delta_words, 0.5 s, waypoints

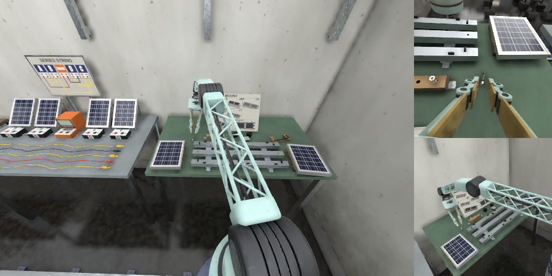R -102 726 956, -11 77 -63, -98 1 19, 24. Base. Camera 1605, 0 64 76, 100 0 0

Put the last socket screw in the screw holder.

R left 3 down 33 near 24 cw 4 B500500500
